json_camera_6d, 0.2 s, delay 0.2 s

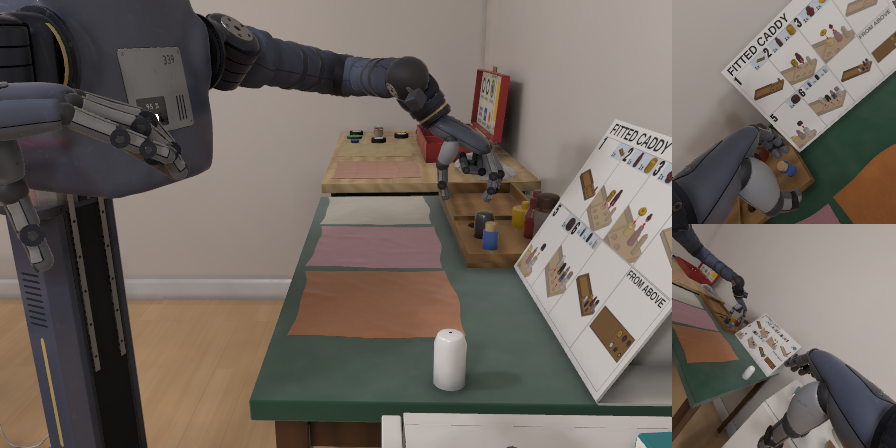R -179 -13 461, 46 75 48, 74 -62 26, 96, tips 15 -12 123, 21 106 124, 4 106 125, -13 107 122, -28 104 102. L 227 -54 1036, 3 96 29, -98 -2 17, 53, tips 15 -13 124, 24 -81 125, 6 -81 125, -10 -40 66, -21 -39 59. Base. Camera 1150, -3 -96 -29
{"right": {"position": [-0.179, -0.013, 0.461], "rotation": [-0.494, -0.240, 0.836, 0.740, -0.621, 0.259], "gripper": 0.096, "thumb": [0.015, -0.012, 0.123], "index": [0.021, 0.106, 0.124], "middle": [0.004, 0.106, 0.125], "ring": [-0.013, 0.107, 0.122], "little": [-0.028, 0.104, 0.102]}, "left": {"position": [0.227, -0.054, 1.036], "rotation": [-0.173, 0.295, -0.940, -0.985, -0.023, 0.174], "gripper": 0.053, "thumb": [0.015, -0.013, 0.124], "index": [0.024, -0.081, 0.125], "middle": [0.006, -0.081, 0.125], "ring": [-0.010, -0.040, 0.066], "little": [-0.021, -0.039, 0.059]}, "base": [0.000, 0.000, 0.000]}

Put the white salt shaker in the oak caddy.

{"right": {"position": [-0.179, -0.012, 0.461], "rotation": [-0.494, -0.240, 0.836, 0.740, -0.621, 0.259], "gripper": 0.096, "thumb": [0.015, -0.012, 0.123], "index": [0.021, 0.106, 0.124], "middle": [0.004, 0.106, 0.125], "ring": [-0.013, 0.107, 0.122], "little": [-0.028, 0.104, 0.102]}, "left": {"position": [0.209, -0.033, 0.967], "rotation": [-0.244, 0.285, -0.927, -0.969, -0.047, 0.241], "gripper": 0.053, "thumb": [0.015, -0.013, 0.124], "index": [0.024, -0.080, 0.125], "middle": [0.006, -0.081, 0.125], "ring": [-0.010, -0.041, 0.066], "little": [-0.021, -0.039, 0.059]}, "base": [0.000, 0.000, 0.000]}
